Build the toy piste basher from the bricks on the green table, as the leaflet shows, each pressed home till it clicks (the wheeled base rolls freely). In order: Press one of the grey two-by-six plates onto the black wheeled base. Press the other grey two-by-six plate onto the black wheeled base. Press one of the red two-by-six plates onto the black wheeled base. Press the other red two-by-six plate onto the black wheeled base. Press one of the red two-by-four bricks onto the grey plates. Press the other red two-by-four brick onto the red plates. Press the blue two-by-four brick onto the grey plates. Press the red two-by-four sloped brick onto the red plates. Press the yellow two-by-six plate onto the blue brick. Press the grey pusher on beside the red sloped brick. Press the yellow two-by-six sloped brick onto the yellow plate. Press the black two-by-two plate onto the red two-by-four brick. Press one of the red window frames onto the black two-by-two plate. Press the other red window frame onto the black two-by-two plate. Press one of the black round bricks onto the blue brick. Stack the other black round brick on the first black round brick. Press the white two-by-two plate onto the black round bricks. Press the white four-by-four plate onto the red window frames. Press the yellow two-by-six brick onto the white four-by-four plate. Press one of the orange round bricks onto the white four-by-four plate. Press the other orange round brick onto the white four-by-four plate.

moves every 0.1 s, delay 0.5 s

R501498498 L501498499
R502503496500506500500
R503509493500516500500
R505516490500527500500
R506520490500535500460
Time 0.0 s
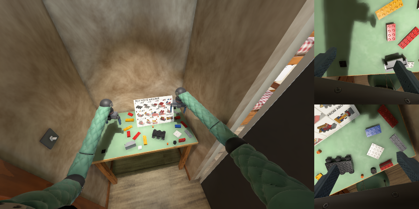C540 R547671429500600500599500489110e610637320 L404681403500600500599500490110e388671285 E506539

R509523489500540500460
R511522490501540500460
R513520490501540500460
R515517490500540500465e489517487
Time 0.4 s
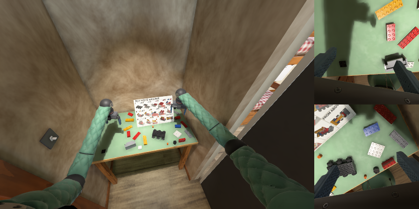C540 R548675427500600500595500469110e609641318 L404681403500600500599500490110e388671285 E506539

R519514490500540500500e491515487
R522513489500541500500e490515486
R522513488500540500500e489516486
R523513489500540499500
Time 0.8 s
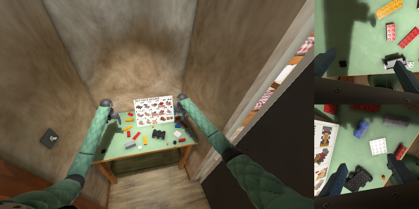C540 R552685423500600500562500422057e605652309 L404681403500600500599500490110e388671285 E506539

R524516488500540499500
R525520486500540500500
R526525484500541500500
R525526484500540500500e487515482
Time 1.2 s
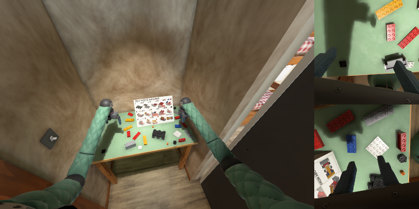C540 R560691419499600500509500400041e602659302 L404681403500600500599500490110e388671286 E506539

R523529485500540499500e486514483
R522531486501537499500e484513485
R518533487500531499500e484512487
R513531490500520500500e489507492
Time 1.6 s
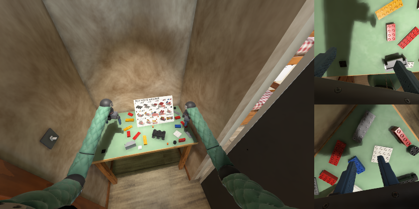C540 R569698415499600500459499409041e599665295 L404681403500600500599500490110e388671286 E506539

R509523493500511499500
R504511496
hold
hold
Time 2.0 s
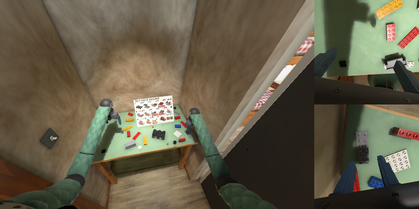C539 R579713409500600500414499448041e592674284 L404681403500600500599500490110e388671286 E506539

hold
hold
R501498499
R502497498
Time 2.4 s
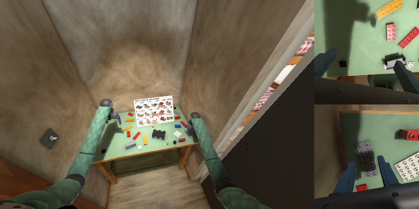C539 R581719407500600500410500457041e591675281 L404681403500600500599500490110e388671286 E506539

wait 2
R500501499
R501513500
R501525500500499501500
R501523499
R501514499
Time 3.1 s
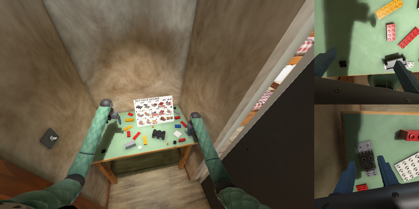C539 R582719407500600500410500457041e591675281 L404681403500600500599500490110e388671286 E506539

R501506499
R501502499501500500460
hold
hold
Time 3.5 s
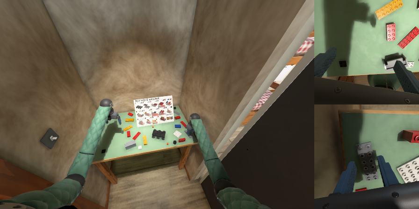C539 R582726407500600499410499456041e590676281 L404681403500600500599500490110e388671286 E506539

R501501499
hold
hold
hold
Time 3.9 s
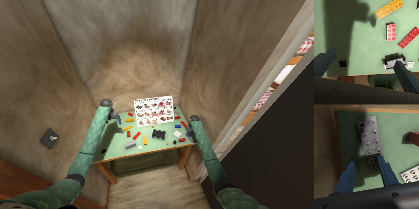C539 R582728408500600500410500456024e589676281 L404681403500600500599500490110e388671286 E506539

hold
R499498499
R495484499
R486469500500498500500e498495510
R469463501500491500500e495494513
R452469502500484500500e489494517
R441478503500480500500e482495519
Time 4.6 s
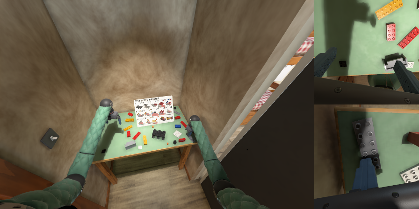C539 R582728408500600500410500456000e589676281 L404681404500600500599500490110e388671286 E506539

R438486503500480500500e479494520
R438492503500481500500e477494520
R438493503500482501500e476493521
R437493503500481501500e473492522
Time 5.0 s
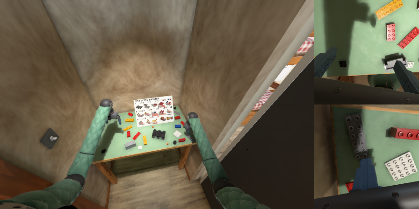C539 R572718408500600500414500449000e588676282 L404681403500600500599500490110e388671286 E506539

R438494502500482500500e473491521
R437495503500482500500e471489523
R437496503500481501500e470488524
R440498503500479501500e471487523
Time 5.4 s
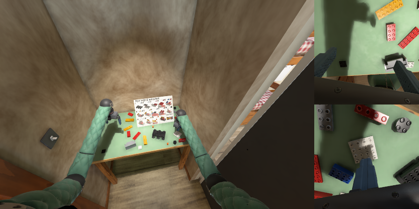C539 R547713410500600500432501427000e582674287 L404681403500600500599500490110e389671286 E506539

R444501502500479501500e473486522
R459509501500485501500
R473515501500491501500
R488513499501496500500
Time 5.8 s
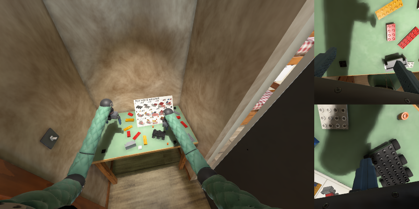C539 R520711411500600500454500411000e571672294 L405681403500600500599500490110e389671286 E506539

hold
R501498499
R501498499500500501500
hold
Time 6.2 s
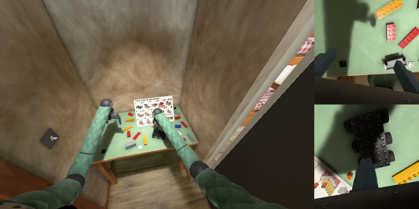C540 R499715412500600499479499402000e560667301 L405681403500600500599500490110e389671286 E506539

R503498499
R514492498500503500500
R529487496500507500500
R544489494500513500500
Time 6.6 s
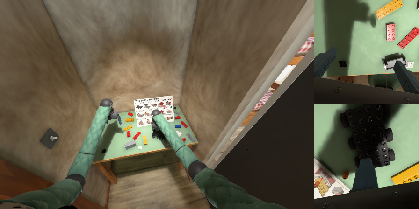C540 R498716412500600500480500402000e560668301 L405681403500600500599500490110e389671286 E506539

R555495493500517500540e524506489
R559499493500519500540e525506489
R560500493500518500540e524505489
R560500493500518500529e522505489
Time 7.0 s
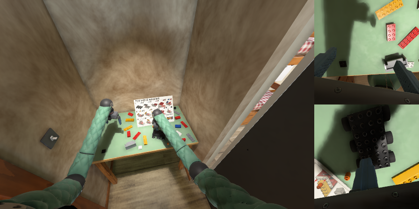C540 R503713412500600500475500403000e563669299 L405681403500600500599500490110e389671286 E506539

R560500494500518500500e521503489
R559501493500517499500e519502490
R560501493500517499500e520502491
R558502493499517500500e518502492
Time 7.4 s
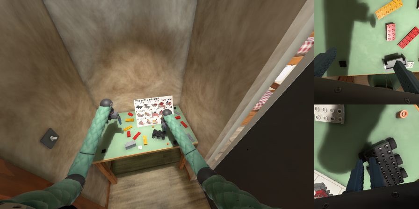C539 R526713410499600500452500412034e573673292 L405681403500600500599500490110e389671286 E506539

R560502493500518500500e517501493
R555504493500519500500e514500493
R552507493500519500500e511500494
R540512495500514500500e507499498
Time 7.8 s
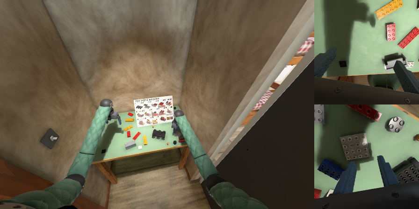C539 R551714407500600500431500427041e583675285 L404681403500600500599500490110e389671286 E506539

R525515496500508499500e504499500
R513511498500504499500
hold
hold
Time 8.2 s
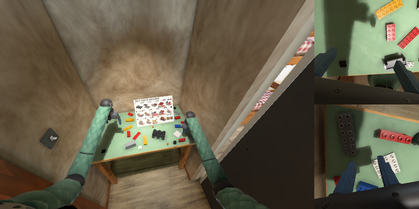C539 R574716405499600500414499449041e590676280 L404681403500600500599500490110e388671286 E506539

hold
R501511498
R501522498500501500500
R500522498
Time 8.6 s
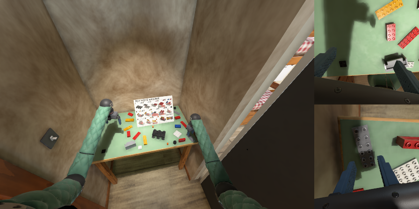C539 R581721404500600500410500455041e591677278 L404681403500600500599500490110e388671286 E506539

R500513499
R500505499
R500501499500500500460
hold
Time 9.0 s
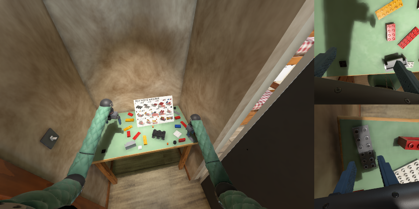C539 R581724404500600500410500455041e591677278 L404681403500600500599500490110e388671286 E506539

hold
R501499499
hold
hold
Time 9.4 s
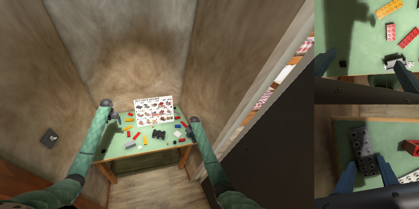C539 R581729404500600500410500456041e589677277 L404681403500600500599500490110e388671286 E506539

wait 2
R500496499501499500500
R495483500501497500500
R489469500500493501500e503494510
R482468501500481501500e509491514
R478477501500469500500e513490516
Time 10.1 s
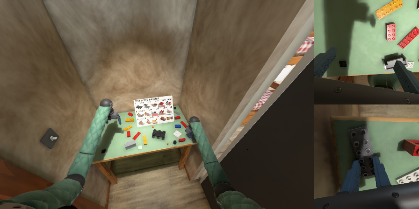C539 R581729404500600499410500456024e589677278 L404681403500600500599500490110e388671286 E506539

R476485502500463500500e514489516
R477489502500461500500e514488517
R477492502500461501500e512488517
R476494501500461501500e510488518
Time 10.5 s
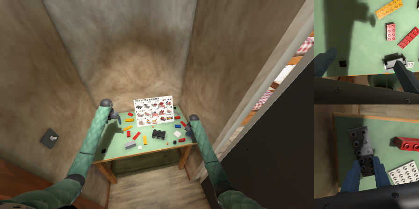C539 R576720405500600500417500445024e592676279 L404681403500600500599500490110e388671286 E506539

R475494501500462501500e508487519
R474494502500462500500
R473495502500462500500
R471495502500461501500
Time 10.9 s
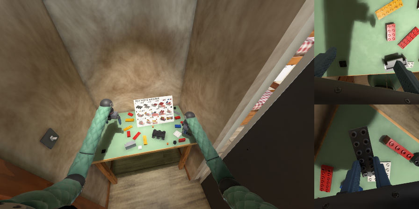C539 R566715406500600500459500409024e598672283 L404681403500600500599500490110e388671286 E506539

R472496502500461501500
R472496502500462501500
R471496502500461500500e500484525
R472496502500462500500
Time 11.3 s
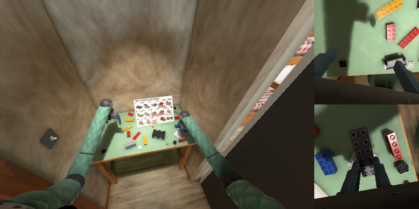C539 R555714407501600500513500401024e602668289 L404681403500600500599500490110e388671286 E506539

R472496502500462501500
R471496502500461501500
R471496502500461500500
R472496502500462500500
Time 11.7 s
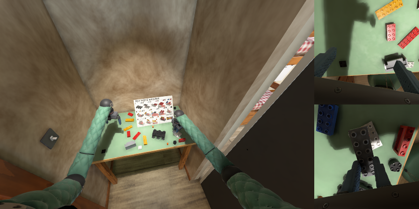C539 R544713408500600500559500419024e603664294 L404681403500600500599500490110e388671286 E506539

R471497502500461501500
R473497502500462501500
R473496502500462501500e488483524
R474497502500462500500
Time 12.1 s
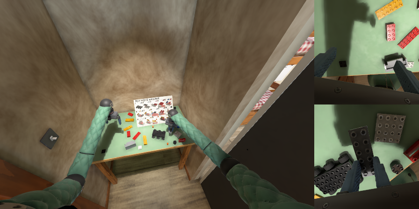C540 R530712409500600500595500469024e602657304 L404681403500600500599500490110e388671286 E506539

R476497502500462500500
R477498501500462500500
R477498501500461501500
R479499501500462501500
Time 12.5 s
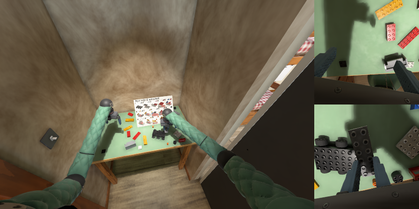C540 R520711410500600500598500518024e600653310 L404681403500600500599500490110e388671286 E506539

R481501501500463501500
R482503501501466500500
R485509500501474500500
R487513500500482500500
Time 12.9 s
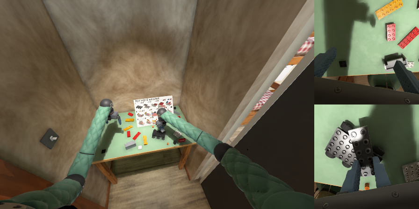C540 R508711411500600500569500572024e596646319 L404681403500600500599500490110e389671285 E506539

R494510499500491500500
hold
hold
hold
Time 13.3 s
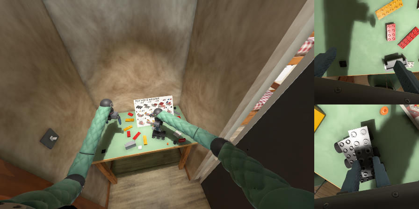C540 R501713412500600500531500595024e593642323 L405681403500600500599500490110e389671285 E506539

R499503499500500501500
R497507500
R497507499e489500503
R498504498e491498504
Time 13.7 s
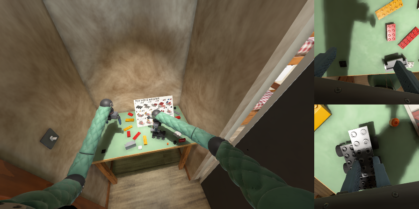C540 R499716412500600500520500598024e590642325 L405681403500600500599500490110e389671285 E506539

R500502499
R500501499
R501500499
R501500500
